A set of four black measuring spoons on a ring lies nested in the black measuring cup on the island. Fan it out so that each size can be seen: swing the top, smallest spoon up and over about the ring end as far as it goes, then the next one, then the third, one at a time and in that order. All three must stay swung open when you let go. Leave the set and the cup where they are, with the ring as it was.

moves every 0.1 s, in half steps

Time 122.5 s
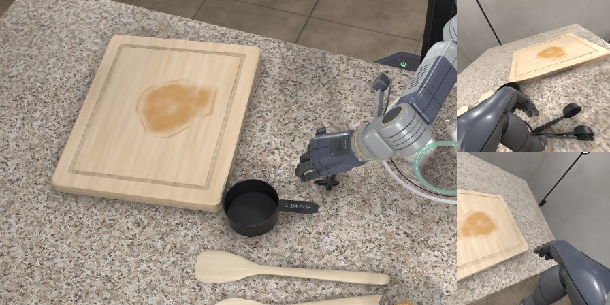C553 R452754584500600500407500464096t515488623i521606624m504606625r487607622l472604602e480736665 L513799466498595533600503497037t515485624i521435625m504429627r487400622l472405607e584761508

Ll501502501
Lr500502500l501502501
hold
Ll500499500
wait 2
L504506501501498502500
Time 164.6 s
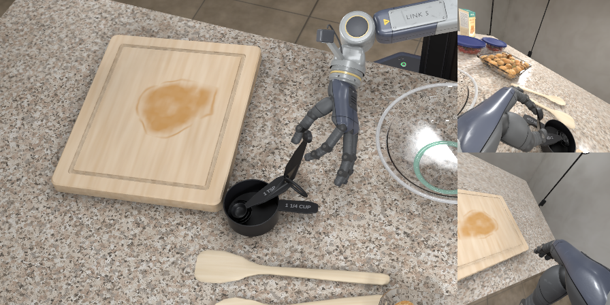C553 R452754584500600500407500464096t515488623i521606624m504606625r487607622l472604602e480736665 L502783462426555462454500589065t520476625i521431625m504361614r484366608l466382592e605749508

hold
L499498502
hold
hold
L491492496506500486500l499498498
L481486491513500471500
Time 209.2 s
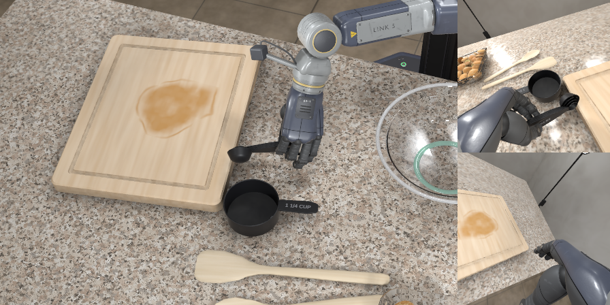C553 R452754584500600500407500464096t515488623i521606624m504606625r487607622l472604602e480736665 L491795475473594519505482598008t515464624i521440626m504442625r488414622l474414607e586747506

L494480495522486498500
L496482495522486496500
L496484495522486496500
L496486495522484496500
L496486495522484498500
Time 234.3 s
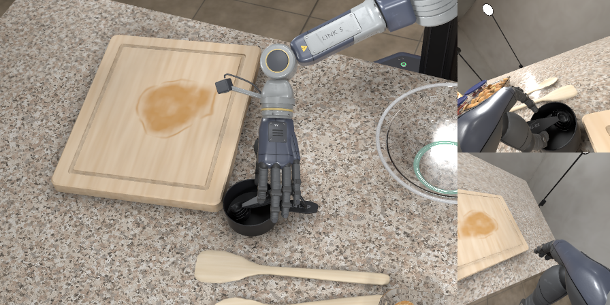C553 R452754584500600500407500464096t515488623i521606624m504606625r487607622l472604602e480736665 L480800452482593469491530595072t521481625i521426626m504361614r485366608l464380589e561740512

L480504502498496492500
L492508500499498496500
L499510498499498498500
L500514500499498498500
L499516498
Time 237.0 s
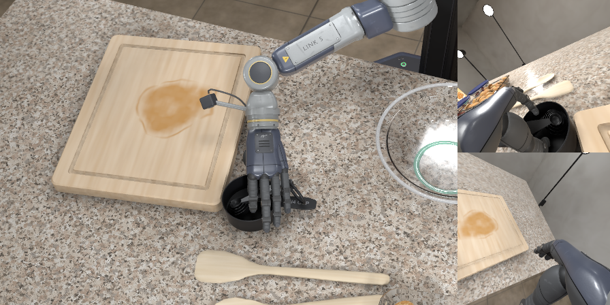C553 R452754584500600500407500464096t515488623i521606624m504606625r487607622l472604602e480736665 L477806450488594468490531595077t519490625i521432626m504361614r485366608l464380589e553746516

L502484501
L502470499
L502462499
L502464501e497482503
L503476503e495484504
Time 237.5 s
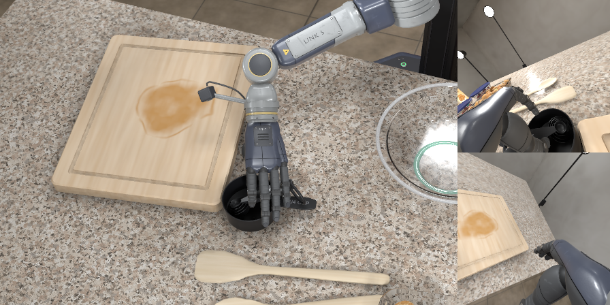C553 R452754584500600500407500464096t515488623i521606624m504606625r487607622l472604602e480736665 L477799450488594468490531595077t519490625i521433626m504361614r485366608l464380589e554743516

hold
hold
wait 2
Lt502505500
Lt501493501
Lt500488501
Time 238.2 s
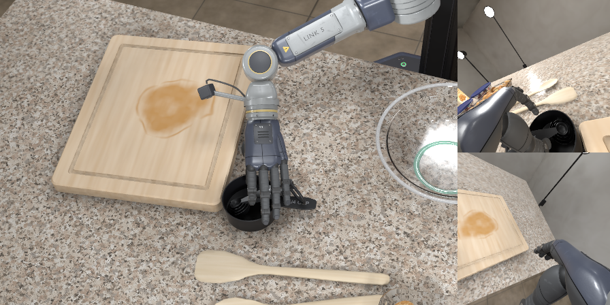C553 R452754584500600500407500464096t515488623i521606624m504606625r487607622l472604602e480736665 L477799450488594468490531595079t520492625i521433626m504361614r485366608l464380589e554742516

hold
Lt500492500
Lt500497500
hold
Lt500499500
Lt500499500
Lt500498500
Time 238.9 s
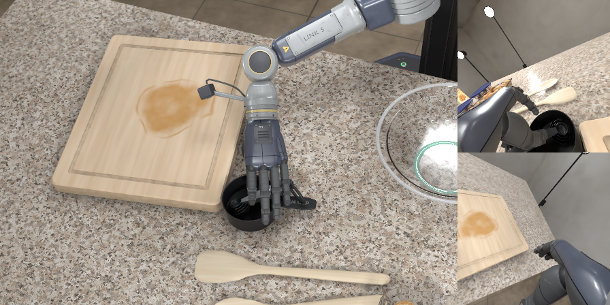C553 R452754584500600500407500464096t515488623i521606624m504606625r487607622l472604602e480736665 L477799450488594468490531595065t520477626i521433626m504361614r485366608l464380589e554742516

hold
Lt500498500
L500496506
L487496520
L473498535
L470500540
L475500536
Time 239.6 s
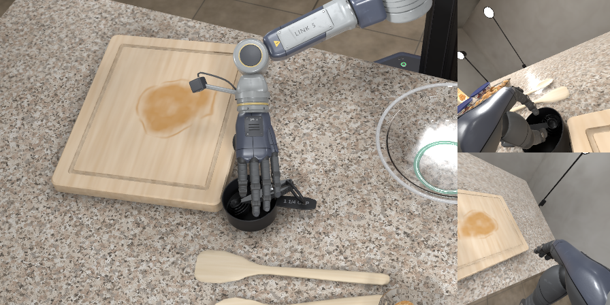C553 R452754584500600500407500464096t515488623i521606624m504606625r487607622l472604602e480736665 L472799455488594468490531595063t520475626i521433626m504361614r485366608l464380589e550742518

L481500535
L484504532t500499500
L489508526
L491512519
L497516511
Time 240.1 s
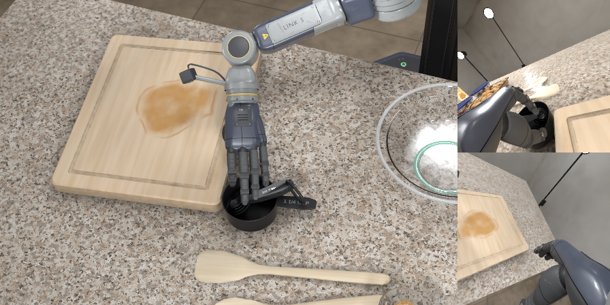C553 R452754584500600500407500464096t515488623i521606624m504606625r487607622l472604602e480736665 L467801462488594468490531595062t520474626i521433626m504361614r485366608l464380589e547744520

L502520506
L502518501
L502516501
L506508498
L508500493e495498504
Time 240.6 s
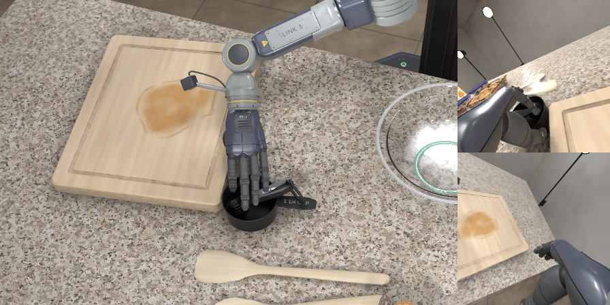C553 R452754584500600500407500464096t515488623i521606624m504606625r487607622l472604602e480736665 L467806462488594468490531595062t520474626i521433626m504361614r485366608l464380589e546747520

L511496487
L512496484
L513498486
L510498491t500501500
L504496501t500504500
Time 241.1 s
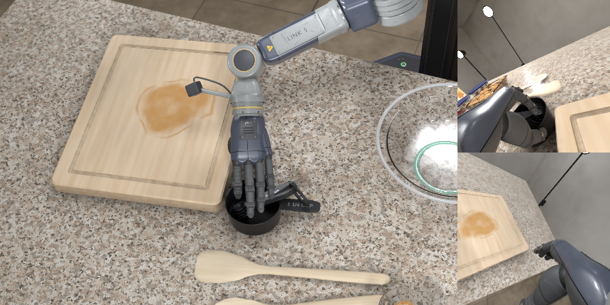C553 R452754584500600500407500464096t515488623i521606624m504606625r487607622l472604602e480736665 L469806458488594468490531595062t520474626i521433626m504361614r485366608l464380589e548746519

L500492508t500504500
L496488509t500501500
L496486509t500497500
L500482506t500496499
L501476504
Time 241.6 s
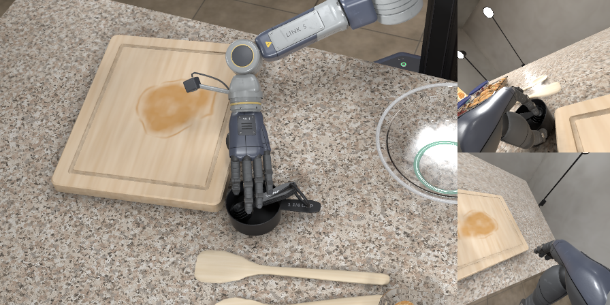C553 R452754584500600500407500464096t515488623i521606624m504606625r487607622l472604602e480736665 L469803459488594468490531595062t520474626i521433626m504361614r485366608l464380589e548745519

L504476501
L506478498t500498500
L512486490
L518492482
L527496471500502500500
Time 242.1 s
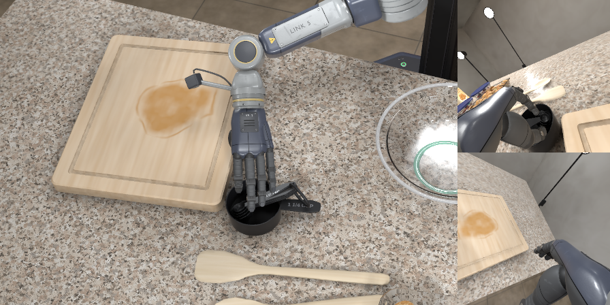C553 R452754584500600500407500464096t515488623i521606624m504606625r487607622l472604602e480736665 L471799457488594468490531595060t520472625i521433626m504361614r485366608l464380589e550743518

L530498466
L523498479498502501500
L509498495
hold
hold
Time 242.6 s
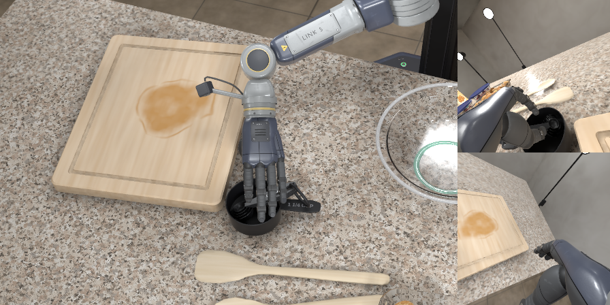C553 R452754584500600500407500464096t515488623i521606624m504606625r487607622l472604602e480736665 L475799451488594468491531595059t520471625i521433626m504361614r485366608l464380589e554743516

hold
hold
L507508502500498500500e493504504
L511518501e492508502
L509520502502498499500e495508504
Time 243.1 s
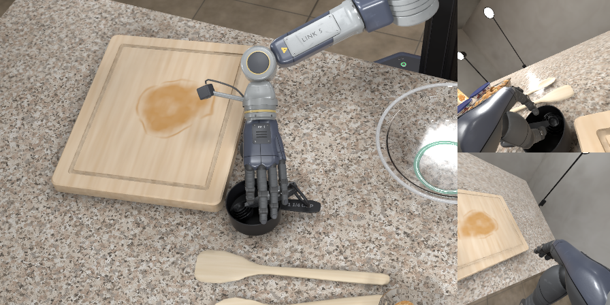C553 R452754584500600500407500464096t515488623i521606624m504606625r487607622l472604602e480736665 L476801451488594468490531594059t520471625i521433626m504361614r485366608l464380589e554743516

L509518502502496499500e491510505
L509514502e495510504
L507510502e494510502
L506504500e500512500
L504504501e494510502
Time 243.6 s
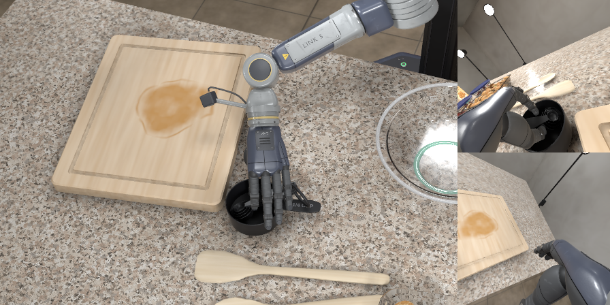C553 R452754584500600500407500464096t515488623i521606624m504606625r487607622l472604602e480736665 L477805451489594468489531595059t520471625i521433626m504361614r485366608l464380589e554745516

hold
L502498501
hold
hold
Lt500495500i500503501
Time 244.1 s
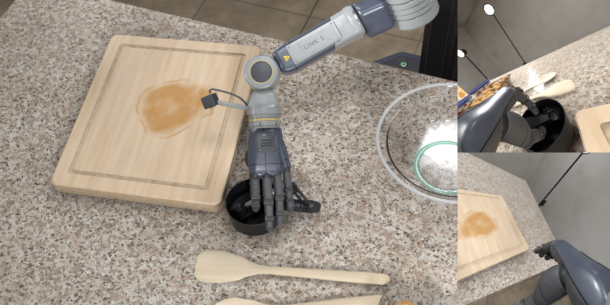C553 R452754584500600500407500464096t515488623i521606624m504606625r487607622l472604602e480736665 L478806451489594468489530595059t520471625i521433626m504361614r485366608l464380589e554745516

hold
hold
Li500505499
Li500506499
Lt500499499
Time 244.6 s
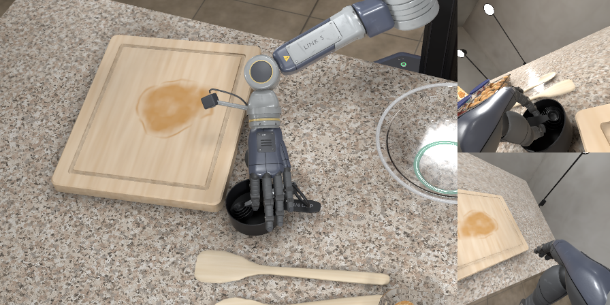C553 R452754584500600500407500464096t515488623i521606624m504606625r487607622l472604602e480736665 L478806451489594468489530595053t520468625i521438626m504361614r485366608l464380589e554745516

Lt500501500i500506499
Lt500501499i500506498
Lt500498499
Lt500495499
Lt501492498
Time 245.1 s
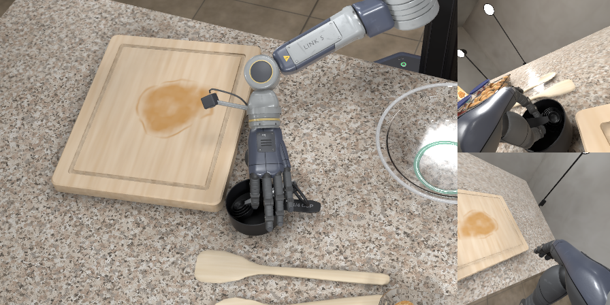C553 R452754584500600500407500464096t515488623i521606624m504606625r487607622l472604602e480736665 L478806451489594468489530595053t520469625i521441625m504361614r485366608l464380589e554745516

Lt501489498
L501496504
L499490504
L496484507
L496476509t500502500
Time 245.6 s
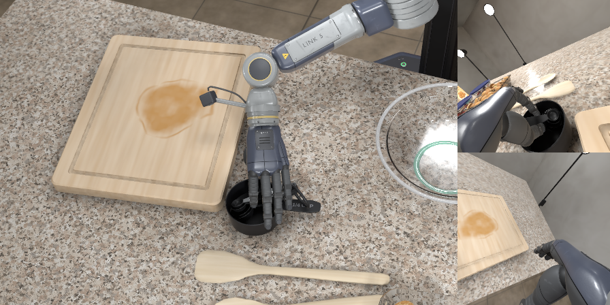C553 R452754584500600500407500464096t515488623i521606624m504606625r487607622l472604602e480736665 L477805451489594468489530595051t520466625i522438626m504361614r485366608l464380589e554744516

L497472511t500503500
L499470511t500504501
L499472511
L500476508t500497500
L502480508t500493499i500503499
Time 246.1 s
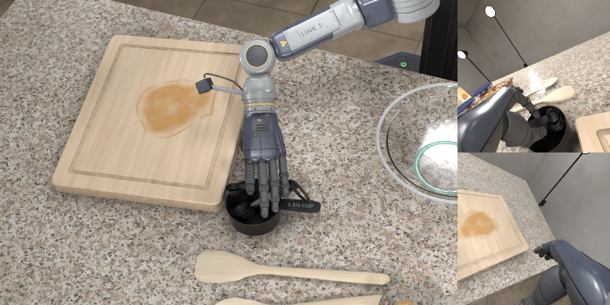C553 R452754584500600500407500464096t515488623i521606624m504606625r487607622l472604602e480736665 L476798453489594468489531595055t520472626i521442625m504361614r485366608l464380589e554741516

hold
hold
Lt501494498
Lt501493498
hold
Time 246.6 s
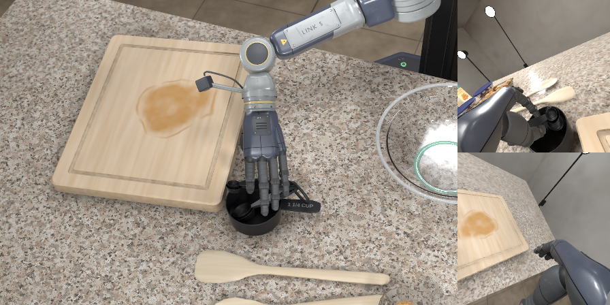C553 R452754584500600500407500464096t515488623i521606624m504606625r487607622l472604602e480736665 L476797453489594468489530595052t520469625i522441625m504361614r485366608l464380589e554740516

L502502499501500502500t500492497
L501508498503498503500t500492497
L502512493506496505500t500491497
L502516493510496505500
L504518493512496505500
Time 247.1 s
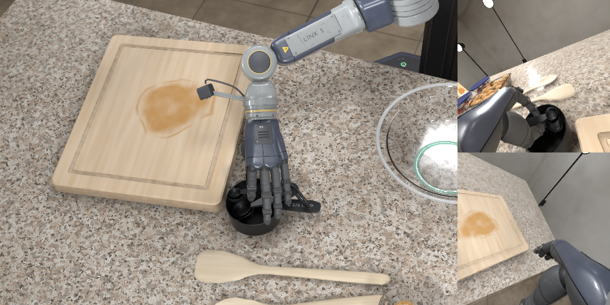C553 R452754584500600500407500464096t515488623i521606624m504606625r487607622l472604602e480736665 L476800451486595474485524596051t520466624i522439626m504361614r485366608l464380589e554743516

L506518492512496505500
L507518494509496504500
L507514496505496503500
L506510500
L505508503501498502500
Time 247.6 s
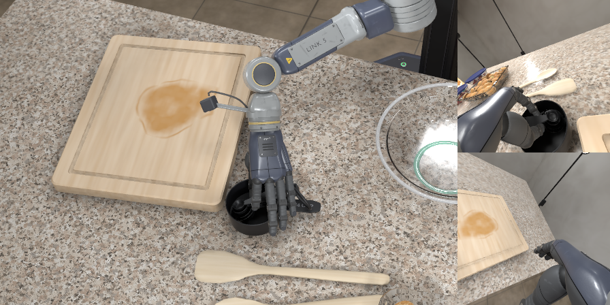C553 R452754584500600500407500464096t515488623i521606624m504606625r487607622l472604602e480736665 L478805450485597479482518597051t519466624i522439626m504361614r485366608l464380589e554746516

hold
hold
L502496501
hold
Lt501505500i500497500
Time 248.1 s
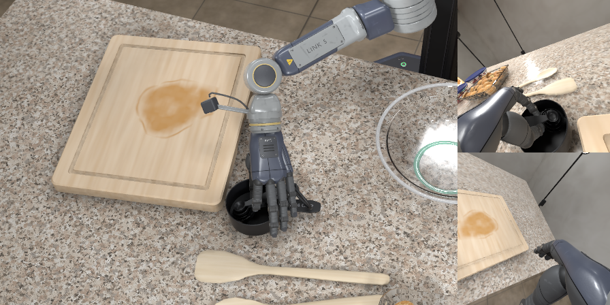C553 R452754584500600500407500464096t515488623i521606624m504606625r487607622l472604602e480736665 L478806449484597479481518597051t519466624i522439626m504361614r485366608l464380589e554747516

Lt502507500
Lt503507500i499497500
Lt501504500i500497500
Lt499500501i500497500
hold
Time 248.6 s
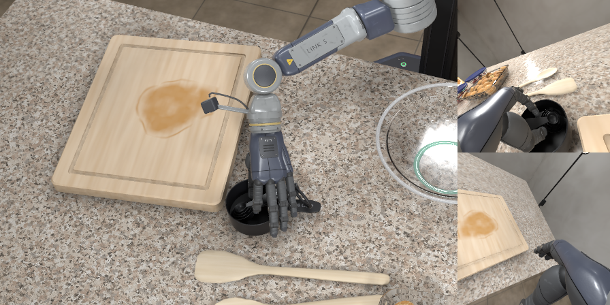C553 R452754584500600500407500464096t515488623i521606624m504606625r487607622l472604602e480736665 L478806449484597479481518597060t521473624i522434626m504361614r485366608l464380589e554747516

hold
hold
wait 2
L504498505493504498500
L504498507488508493500e498494501
L505498509485510492500e500490500
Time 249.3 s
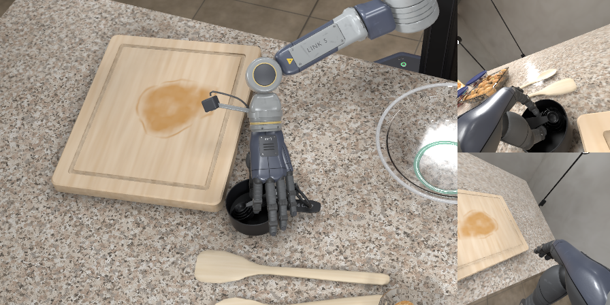C553 R452754584500600500407500464096t515488623i521606624m504606625r487607622l472604602e480736665 L478806450485596476483521596059t520472625i522433626m504361614r485366608l464380589e554746515

L503498510488510493500
L504498505493506496500
hold
hold
hold
Lt500493500i500503500
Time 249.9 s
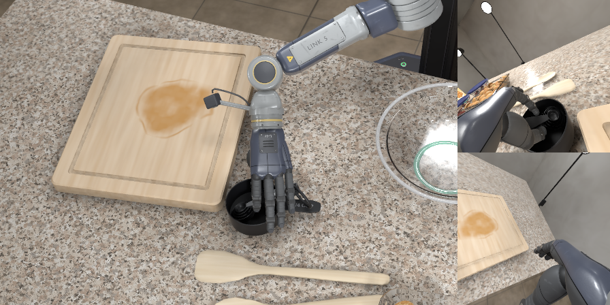C553 R452754584500600500407500464096t515488623i521606624m504606625r487607622l472604602e480736665 L478806450488595470490529595059t520472625i522433626m504361614r485366608l464380589e555745515

hold
Lt500493500i500503500
Lt500497500i499504500
Lt500494499
Lt499495499i499505499
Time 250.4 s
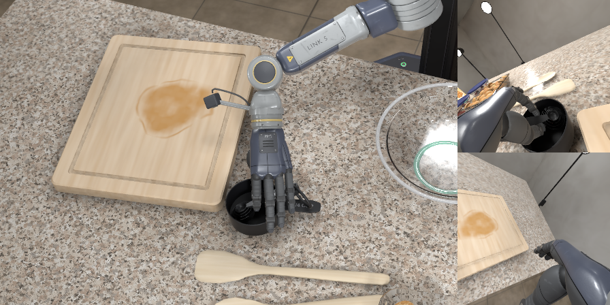C553 R452754584500600500407500464096t515488623i521606624m504606625r487607622l472604602e480736665 L478806450488595470490529595052t520466625i521436626m504361614r485366608l464380589e555745515

Lt498495499
Lt498497499
Lt499498499
Lt500499499
hold
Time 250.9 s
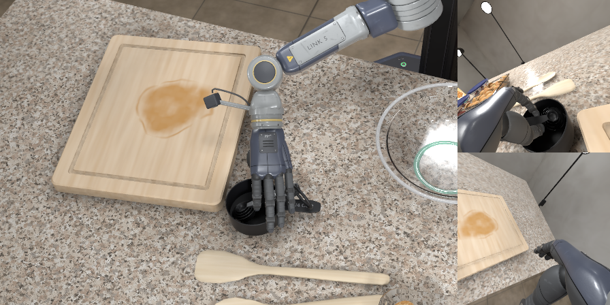C553 R452754584500600500407500464096t515488623i521606624m504606625r487607622l472604602e480736665 L478806450488595470490529595052t519466625i521437626m504361614r485366608l464380589e555745515

hold
L499492504
L498486507
L496482507
L496480507
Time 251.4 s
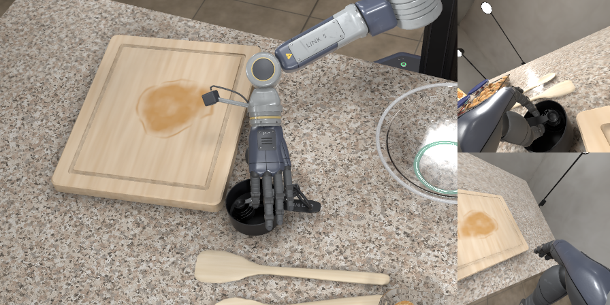C553 R452754584500600500407500464096t515488623i521606624m504606625r487607622l472604602e480736665 L478804451488595470490529595052t519467625i521437626m504361614r485366608l464380589e555744515

L495476510499498502500
L495476512499496502500
L495476512500496500500
L498478509
L500482508498498501500
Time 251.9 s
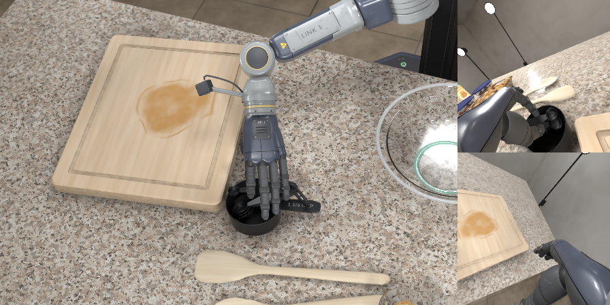C553 R452754584500600500407500464096t515488623i521606624m504606625r487607622l472604602e480736665 L476798453488594470487529595052t519467625i521438626m504361614r485366608l464380589e554741516

L502486508
L502490506500500500500
hold
hold
hold
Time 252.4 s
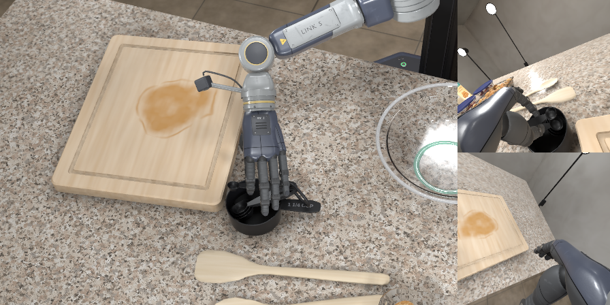C553 R452754584500600500407500464096t515488623i521606624m504606625r487607622l472604602e480736665 L476796453488594469487529595052t519467625i521438626m504361614r485366608l464380589e554741516

hold
hold
hold
L502498506
hold
hold
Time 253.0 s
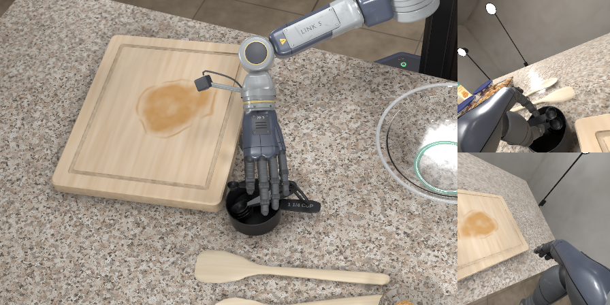C553 R452754584500600500407500464096t515488623i521606624m504606625r487607622l472604602e480736665 L476797454488594469487529595052t519467625i521438626m504361614r485366608l464380589e554741516

hold
hold
Le499524498
Le505546494
Re500500500 Le503550497
Le498546501
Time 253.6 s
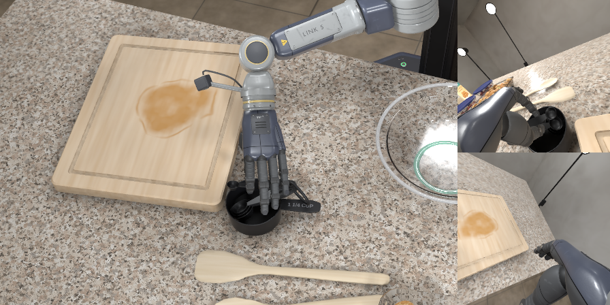C553 R452754584500600500407500464096t515488623i521606624m504606625r487607622l472604602e480736665 L476796454488594469487529595052t519467625i521438626m504361614r485366608l464380589e555747515

Le497546503
Le495548506
Le494546508
Le491542511
Le489542513
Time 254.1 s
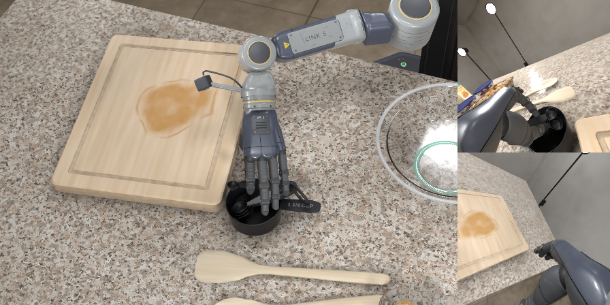C553 R452754584500600500407500464096t515488623i521606624m504606625r487607622l472604602e480736665 L476796454488594469487529595052t519467625i521438626m504361614r485366608l464380589e556760516

Le488542516
L502498501e487540518
Le483538521
Le482536524
Le480534525
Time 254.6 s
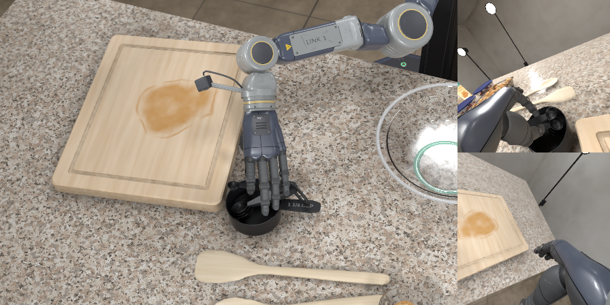C553 R452754584500600500407500464096t515488623i521606624m504606625r487607622l472604602e480736665 L476796453488594469487529595052t519467625i521438626m504361614r485366608l464380589e553771520

L502494506e483524520
L504484507e490508509
L507476508
L510472512500500500500
L512466513
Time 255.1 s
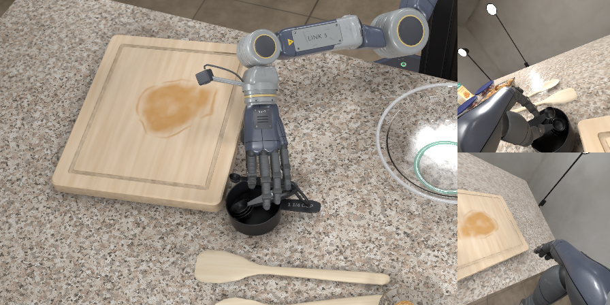C553 R452754584500600500407500464096t515488623i521606624m504606625r487607622l472604602e480736665 L477793455488594469487529595052t519467625i521438626m504361614r485366608l464380589e552774522

L518464513499502498500
L525464516
L530466516502502499500
L533470513
L537472512500502500500
